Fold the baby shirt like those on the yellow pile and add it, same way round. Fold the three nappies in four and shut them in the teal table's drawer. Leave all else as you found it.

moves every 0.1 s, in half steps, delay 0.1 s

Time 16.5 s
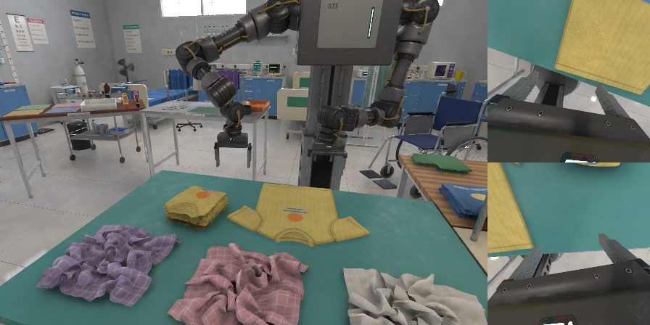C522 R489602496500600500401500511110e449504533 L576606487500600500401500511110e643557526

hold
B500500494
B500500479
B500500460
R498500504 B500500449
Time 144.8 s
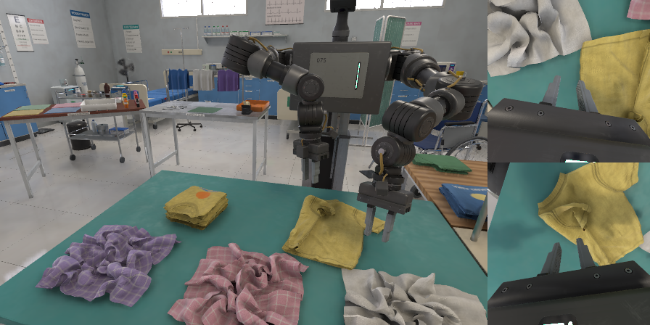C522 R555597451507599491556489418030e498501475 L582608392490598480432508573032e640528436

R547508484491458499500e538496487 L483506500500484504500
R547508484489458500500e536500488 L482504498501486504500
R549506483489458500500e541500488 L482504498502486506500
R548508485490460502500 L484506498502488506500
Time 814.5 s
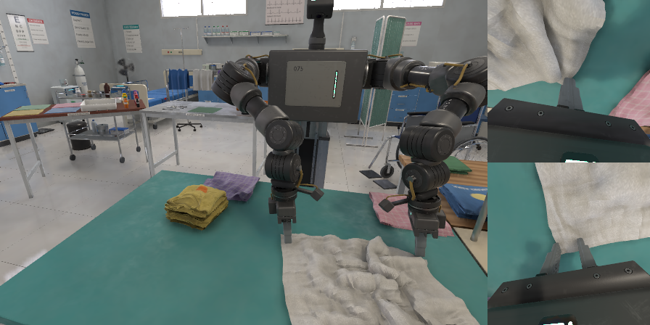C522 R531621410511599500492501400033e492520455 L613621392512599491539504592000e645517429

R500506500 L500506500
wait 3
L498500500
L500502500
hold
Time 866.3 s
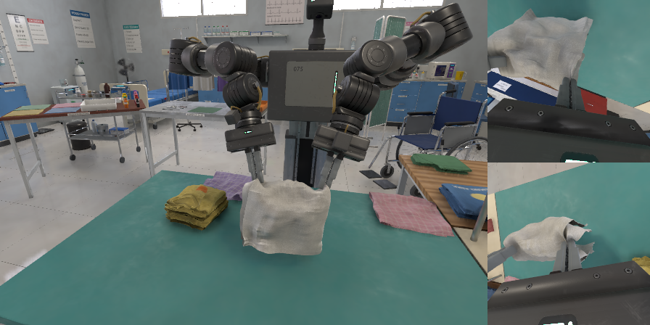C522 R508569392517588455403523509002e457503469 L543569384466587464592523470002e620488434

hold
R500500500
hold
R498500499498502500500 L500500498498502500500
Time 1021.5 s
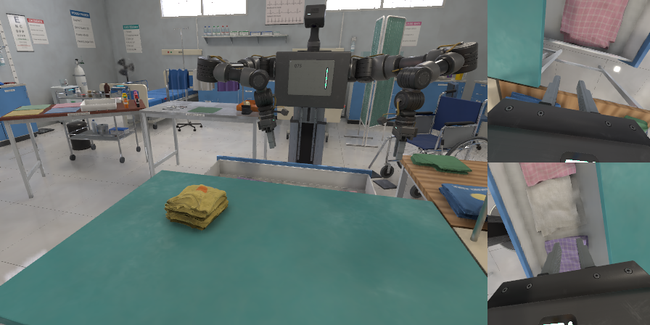C522 R532596538520596483472489405029e461516564 L649593498498600494527507596033e703504523

hold
hold
hold
hold
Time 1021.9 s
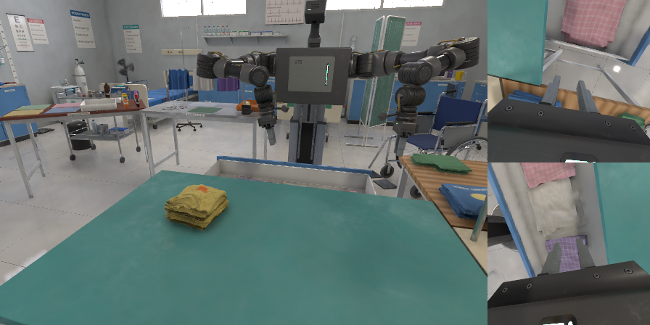C522 R532593538520596483472489405029e461512564 L649591498498600494527507596033e703500523

hold
R503504508495498497500
R507510515490498495497
R510518524482496491500
R514522529480494490496
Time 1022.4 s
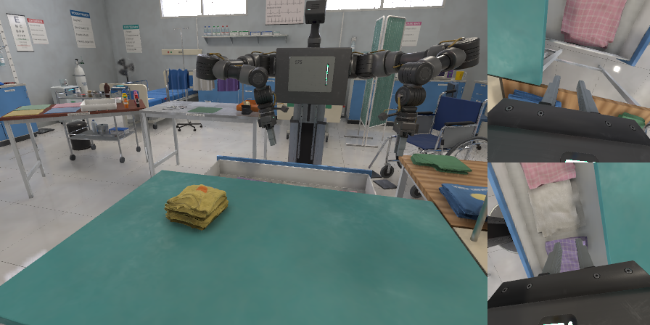C522 R533594540522595480473486405026e460513565 L649590498498600494527507596033e703500523

R515528537475494489500
R518530540473492488496
R520534546468492487500
R522534547468492487497
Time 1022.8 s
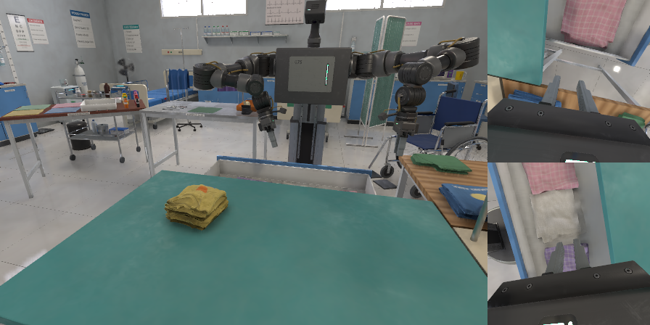C522 R536600546530589466475473407019e455523570 L649590498498600494527507596033e703500523

R522532547471494489500e469604572
R519528544474494492500e467584579
R520524540477494493497e462568587
R516522535477496495500e463566603
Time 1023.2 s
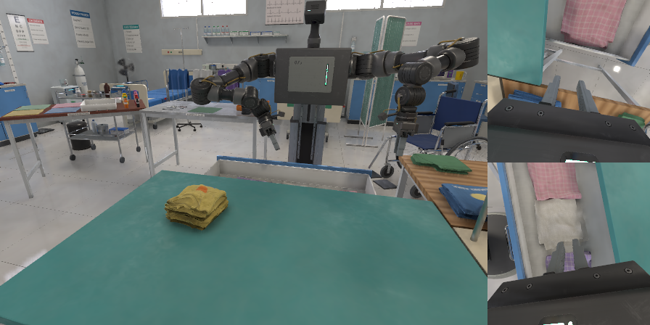C522 R540605555537579452477458412013e450541582 L649590498498600494527507596033e703500523

R515520531479496494500e472586623
R512518530480496496500e486610646
R513520532480496496497e504622663
R513520533480496496500e523618669
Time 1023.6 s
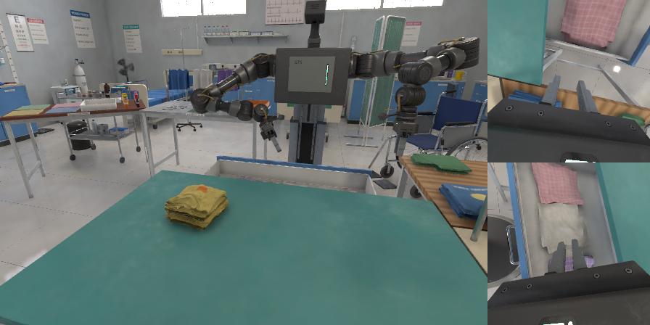C522 R543610561541572444478448418010e445556602 L649590498498600494527507596033e703500523

R513520533478496497500e539604666 L500500500
R516522541476496498500e551592664
R522526552472496499496e560574659
R526528565470496499500
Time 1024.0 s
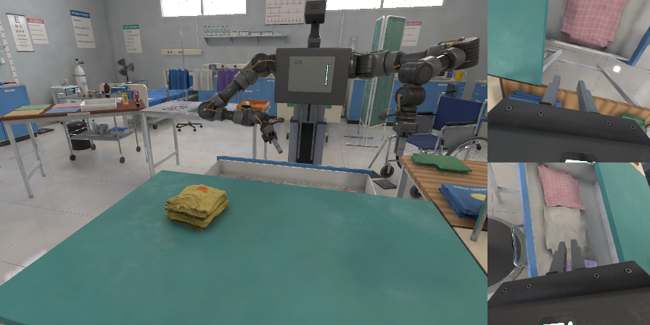C522 R546614569544564437480438424004e450575631 L649590498498600494527507596033e703500523

R529528575468496500495
R532526576469496502500
R531528574472496503500
R529528560474498505500
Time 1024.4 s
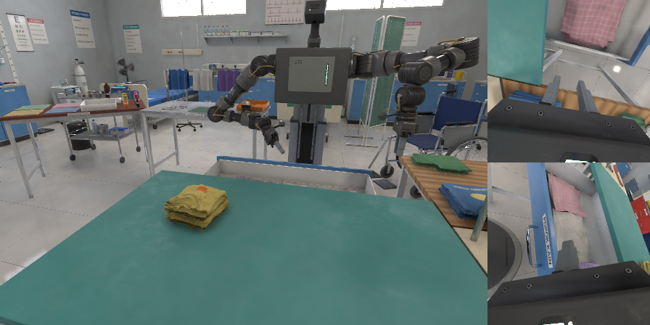C522 R551619583545551427483425436000e460582656 L649590498498600494527507596033e703500523

R524530545479500505500
R517532526482502504500
R514536510485504505500
R511540501487506504500
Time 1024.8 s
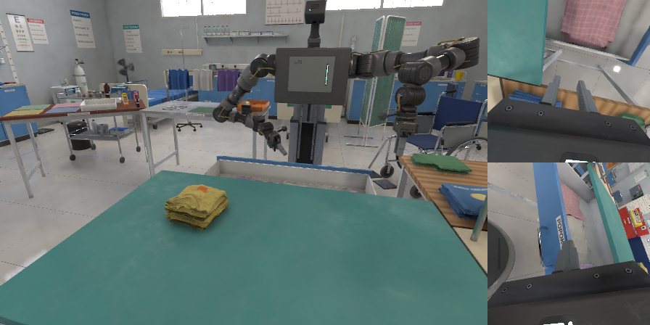C522 R555625590544542421485417447000e467584667 L649590498498600494527507596033e703500523

R509540495487506506500
R507542496490506508500
R508542493490508508500e537526498
R508538493492506507500
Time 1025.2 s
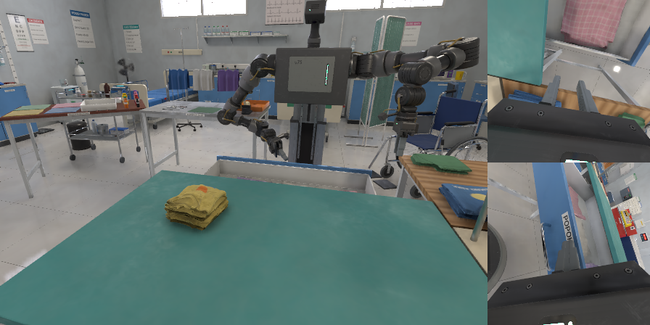C522 R557633590539538416487412454000e473588669 L649590498498600494527507596033e703500523

R508532493494504506500
R508526491
R507522489
R508518485500502500500
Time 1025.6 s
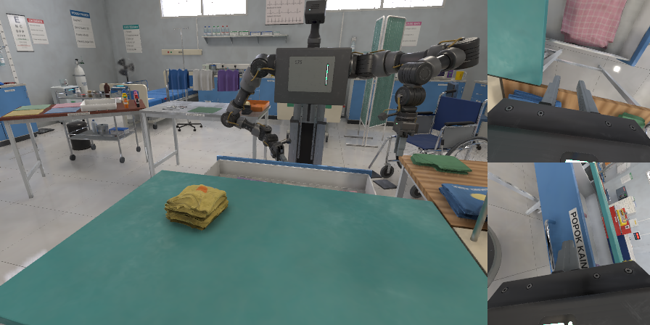C522 R559639588536536414488410458000e479592668 L649590498498600494527507596033e703500523

R506516481
R506512481
R505508484
R503504491
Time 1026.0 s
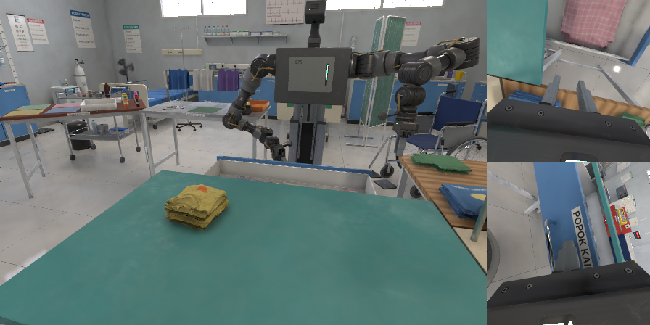C522 R560641585535536413488410458000e481594666 L649590498498600494527507596033e703500523

hold
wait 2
R499500498
R499500496
R499502492
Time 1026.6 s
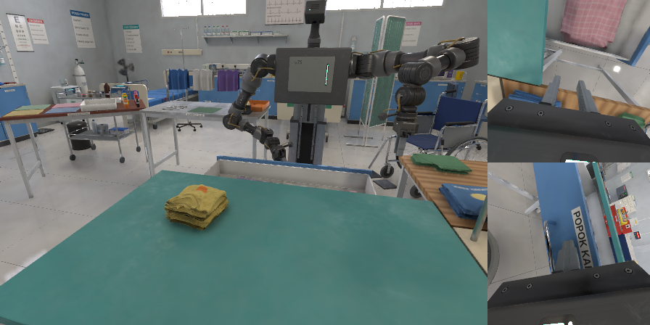C522 R560642584535536413488410458000e482594665 L649590498498600494527507596033e703500523

R499502492
R498500488
R497500486
R496500482
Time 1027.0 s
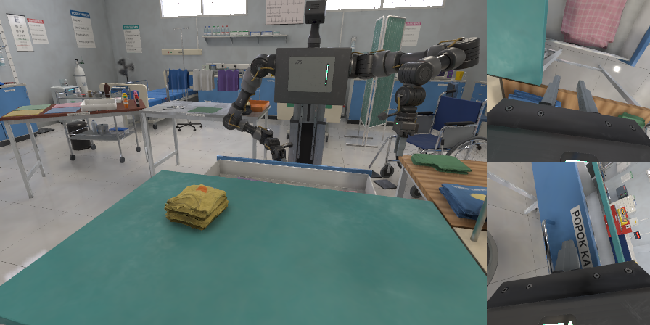C522 R560642583535536413488410458000e482595664 L649590498498600494527507596033e703500523

R494500477
R494500468
R490500459
R487500449
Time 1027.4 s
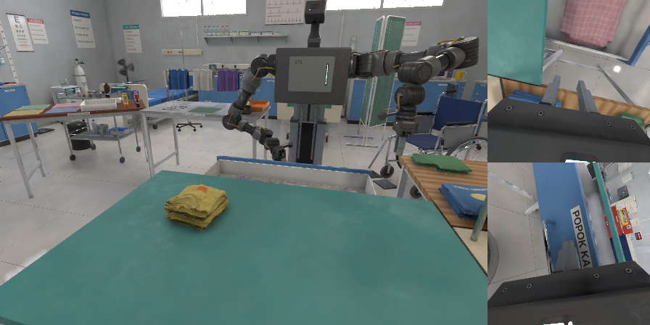C522 R560642582536536414488410457000e481595663 L649590498498600493527507596033e703500523

R486500446
R485500442
R484500440
R483500438
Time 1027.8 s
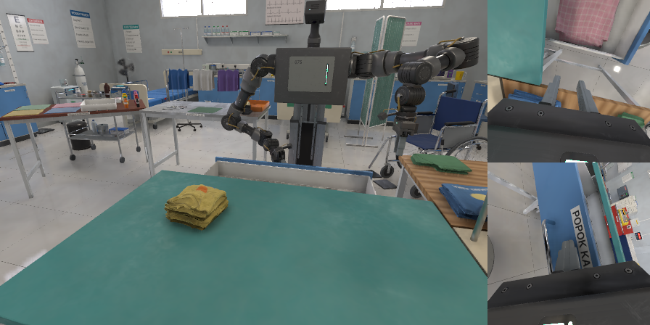C522 R558642577536536414488410457000e480595660 L649590498498600493527507596033e703500523

R483500438
R483500438
R483500436
R482500434
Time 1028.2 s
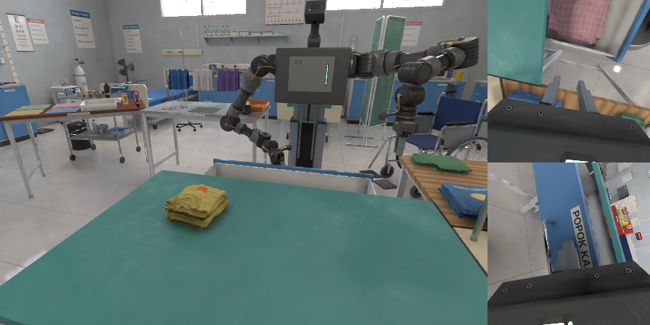C522 R556642569536536414488410457000e479596655 L649590498498600493527507596033e703500523

R481500432e493506454
R481500430
R480500429
R480500429
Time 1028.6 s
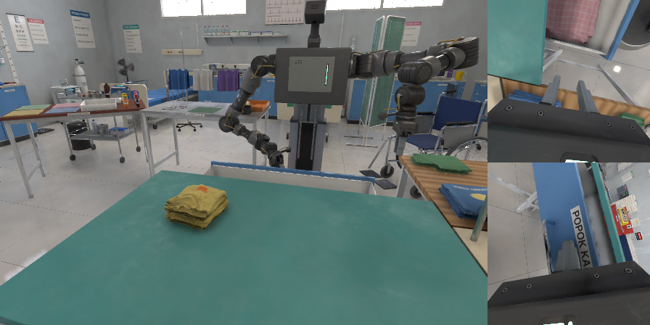C522 R554642561536536414488410458000e477596649 L649590498498600493527507596033e703500523

R480500427
R480500427
R479500425
R479500425
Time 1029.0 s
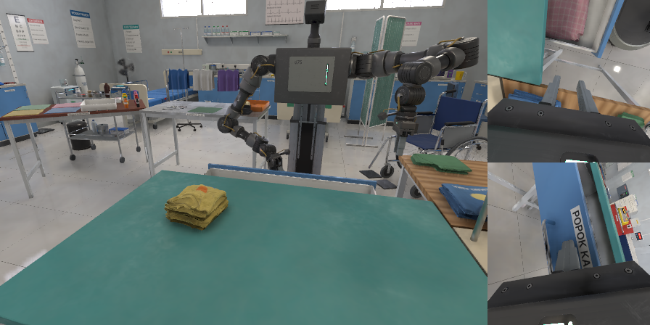C522 R551642551536536414488410458000e476596642 L649590498498600493527507596033e703500523

R479500425
R479500425
R480500427
R480500429
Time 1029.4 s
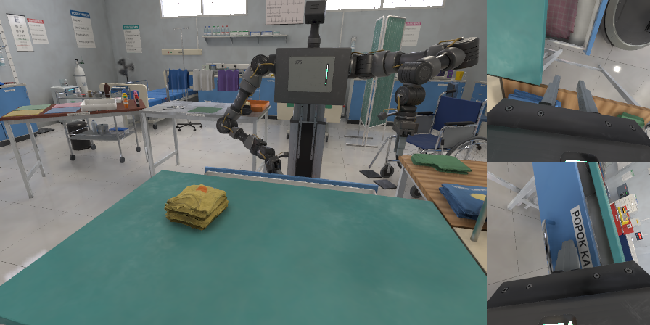C522 R549642541536536414488410458000e475596636 L649590498498600493527507596033e703500523

R481500430
R481500430e499496452
R481500432
R480500435
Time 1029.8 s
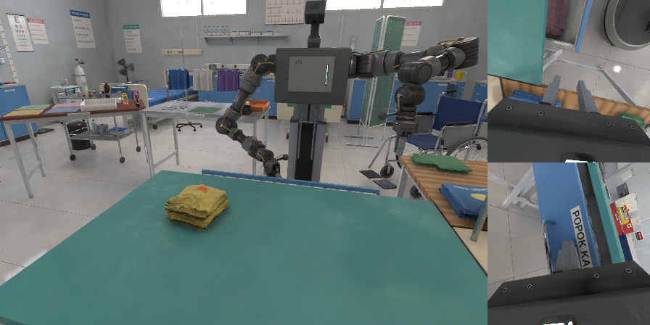C522 R546642532536536414488410458000e475596629 L649590498498600493527507596033e703500523

R481500437
R482500441
R483500444
R484500446
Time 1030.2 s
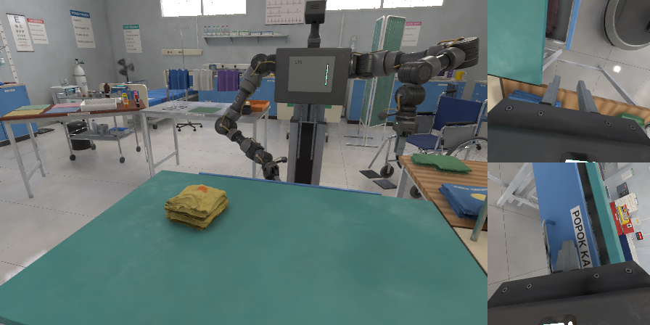C522 R544642524536536414488410458000e474595623 L649590498498600493527507596033e703500523

R484500446
R485500448
R485500448
R485500450
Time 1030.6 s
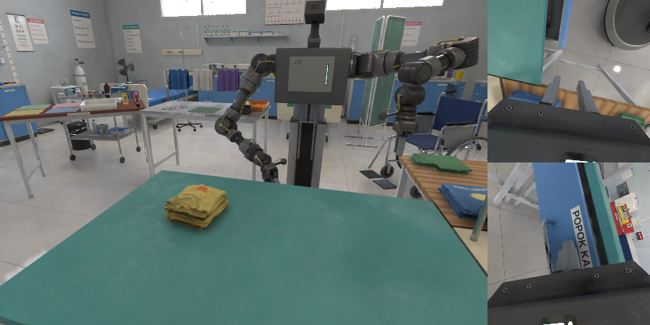C522 R542642518536536414488410458000e475595619 L649590498498600493527507596033e703500523

R485500450
R485500455
R486500458
R488500464
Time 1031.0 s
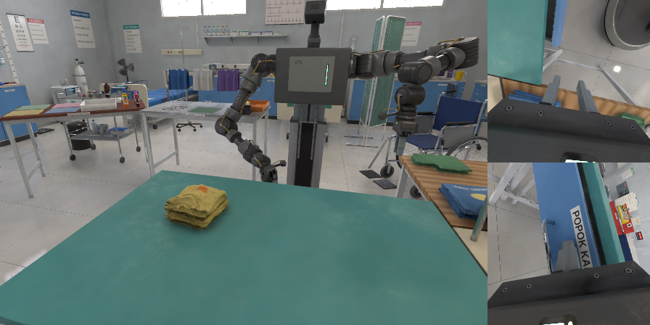C522 R541642512536536414488410458000e475594615 L649590498498600493527507596033e703500523

R489500468
hold
hold
hold
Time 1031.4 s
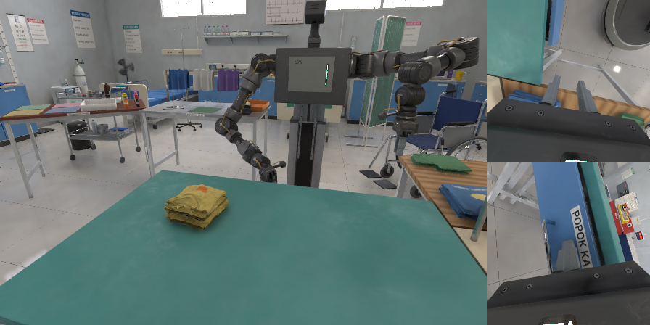C522 R540642510536536414488410458000e476594614 L649590498498600493527507596033e703500523

R493500479
R492500477
R492500475
R490500472
R490500470
R490500470
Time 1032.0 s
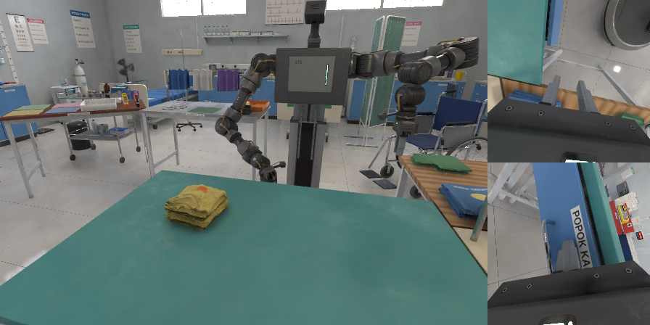C522 R540642509536536414488410458000e476594613 L649590498498600493527507596033e703500523

R490500470
R489500468
R489500468
R489500466
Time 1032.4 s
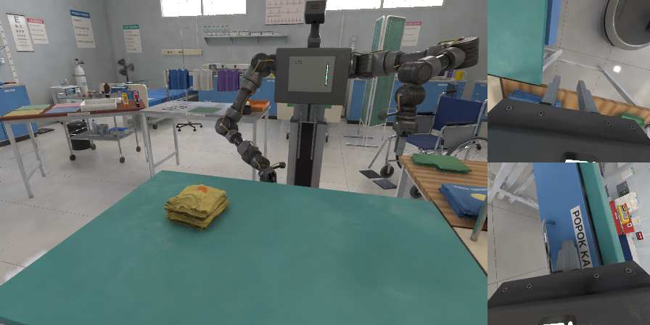C522 R539642507536536414488410458000e476594612 L649590498498600493527507596033e703500523

R489500466
R489500466
R489500468
R489500468
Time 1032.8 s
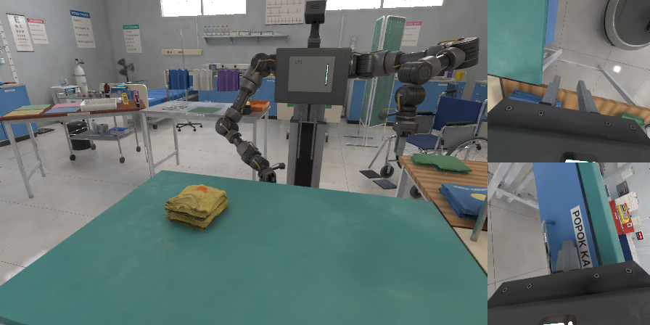C522 R538642504536536414488410458000e477593610 L649590498498600493527507596033e703500523

R489500468
R489500468
R489500468
R488500464
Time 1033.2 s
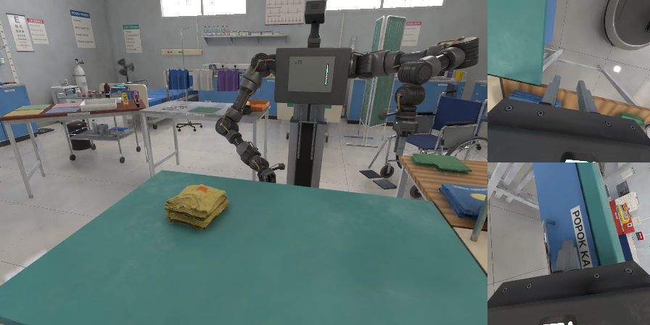C522 R538642503537536414489410458000e477593609 L649590499498600493527507596033e703500523

R499504496500500500500
R497502497500502500500
hold
hold
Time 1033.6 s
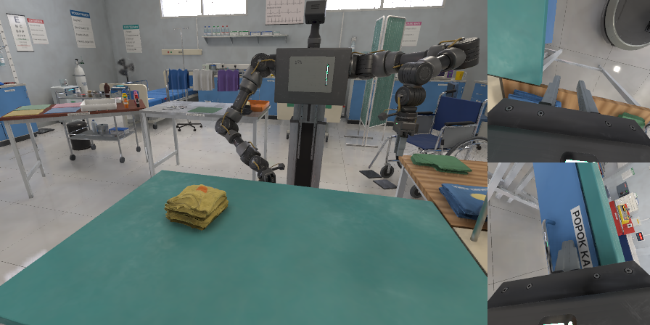C522 R538642503537536414489410458000e476593609 L649591498498600494527507596033e703500523

R498502494
hold
R497500497500502500500
R496500501
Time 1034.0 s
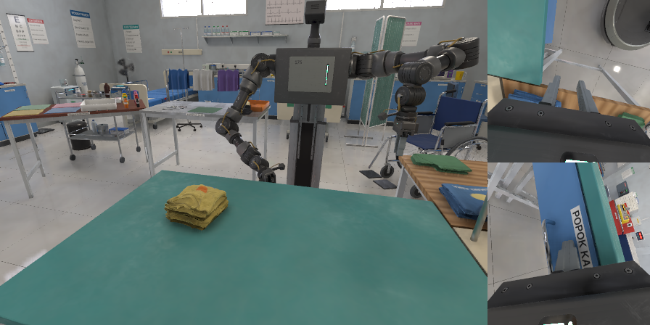C522 R538642503537536414488410458000e477593609 L649590498498600494527507596033e703500523

R496498508498504501510
R495496516498502501507
R496496527500502500508
R494494532
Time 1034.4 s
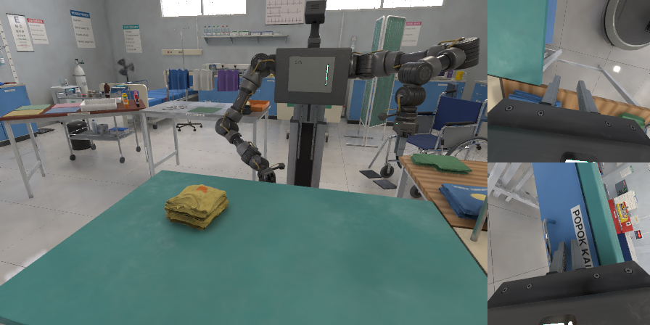C522 R537642505535535413488410458007e477593611 L649590498498600494527507596033e703500523

R495494535500502500506
R493492536
R491492537501502502505
R487488536503502501500
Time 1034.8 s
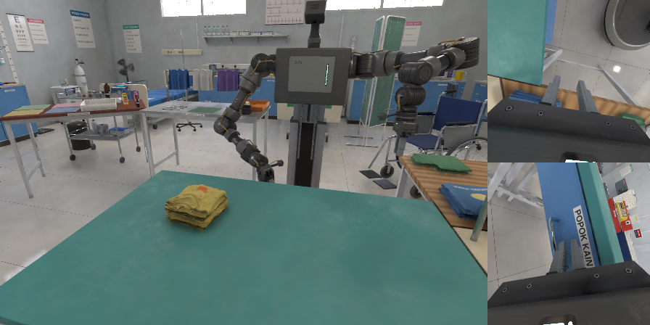C522 R536640511534536413488410458015e474593616 L649590498498600494527507596033e703500523

R482486542506502500506
R477480544510502499500
R470476548512502498508
R463470553516504499500
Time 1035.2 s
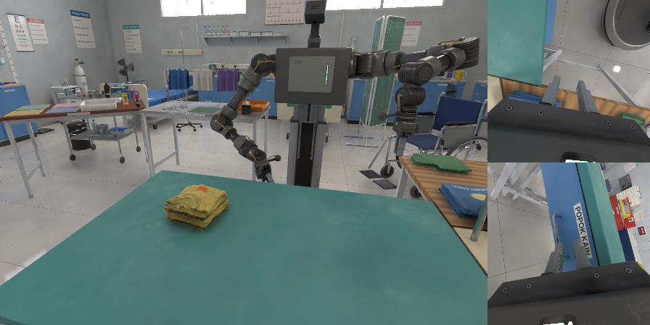C522 R533637519533540414487412454027e469591622 L649590498498600494527507596033e703500523

R460466556520504497508
R457464559522504497500
R454464558523506499508
R454462558525506498500
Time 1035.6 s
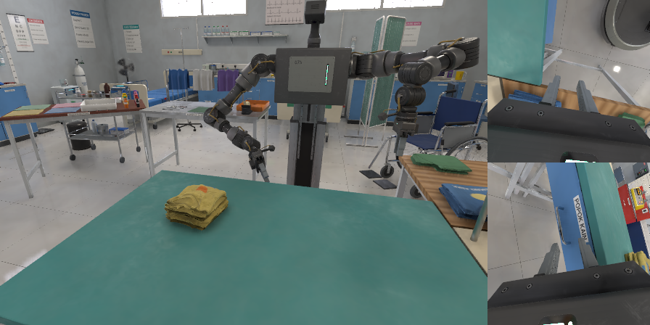C522 R525631530531550419484419444043e459584628 L649590498498600494527507596033e703500523

R453462556525506498507e439430514
R455464553525506498500e440426510
R457468548523506499505
R462470542521506499500
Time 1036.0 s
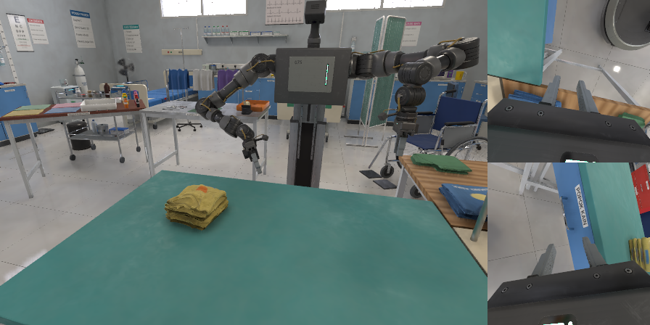C522 R516624540528562427481428433057e447571632 L649590498498600494527507596033e703500523

R467472539519506500503
R472478530515504499500
R480484522512502498500
R487492513
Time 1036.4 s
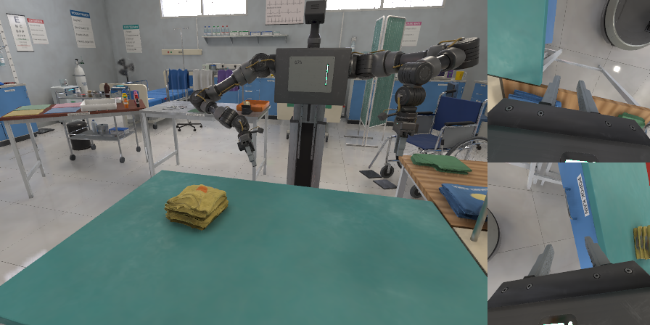C522 R510619547526569433478436426060e440561633 L649590498498600494527507596033e703500523

hold
hold
hold
hold
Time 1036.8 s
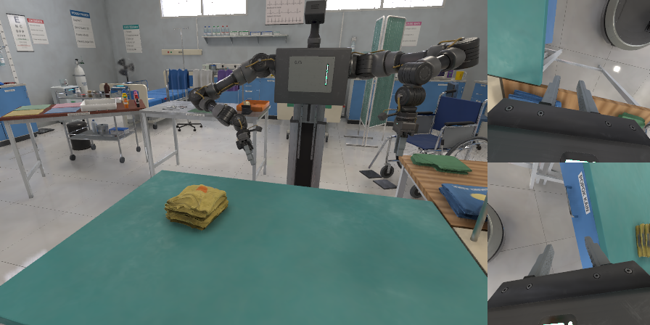C522 R509619548527571434478438425060e439558633 L649590498498600494527507596033e703500523

hold
hold
hold
hold
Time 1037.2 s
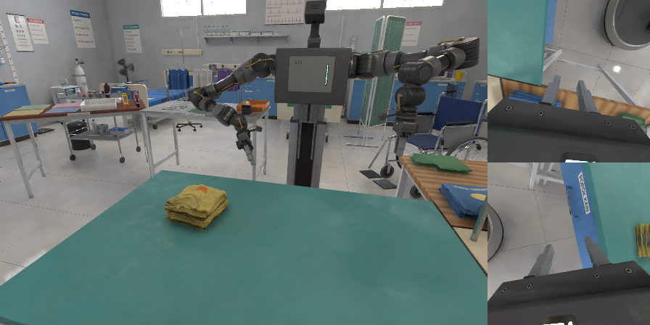C522 R509619548527571434478438425060e439558633 L649590498498600494527507596033e703500523

hold
hold
hold
hold
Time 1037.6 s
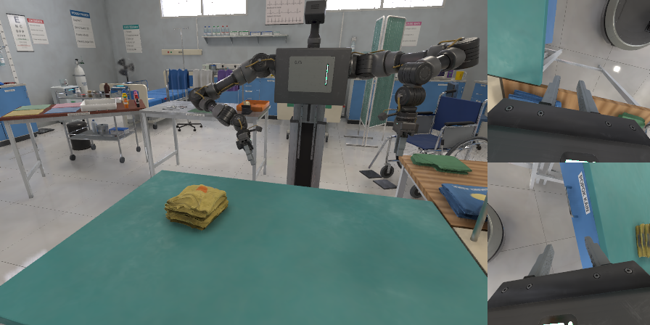C522 R509619548527571434478438425060e439558633 L649590498498600494527507596033e703500523

done
